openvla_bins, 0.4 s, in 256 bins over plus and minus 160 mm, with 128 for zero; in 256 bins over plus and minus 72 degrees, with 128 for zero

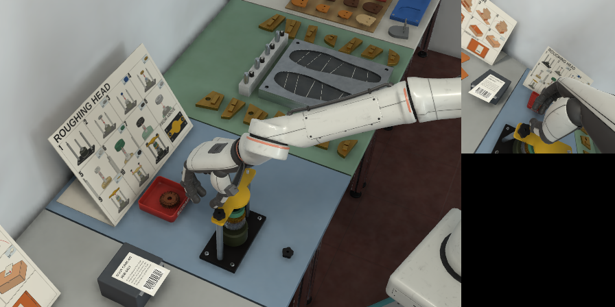R -49 105 1461, 0 68 73, -84 -40 37, 23, tips 24 52 173, 33 96 178, 9 96 178, -14 57 93, -31 56 84. Base. Camera 1350, 0 -68 -73

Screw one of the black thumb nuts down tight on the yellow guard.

135 139 118 128 128 128 73 126 121 129 128 127 128 128 128 128 128 128 128 128 128 128 128 128 128
